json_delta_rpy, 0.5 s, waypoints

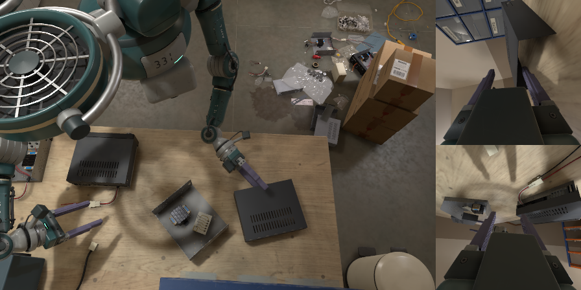R 221 -387 116, 1 71 -71, -100 2 0, 56. L 478 31 62, 99 1 -12, -12 7 -99, 62. Camera 582 -228 935, -31 27 -91, 67 74 -1

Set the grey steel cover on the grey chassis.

{"right": {"position": {"x": -0.1, "y": -0.1, "z": 0.1}}, "left": {"position": {"x": 14.3, "y": 0.2, "z": 0.1}, "rotation": {"roll": 0.0, "pitch": 0.2, "yaw": 0.0}, "grip": 0.28}}
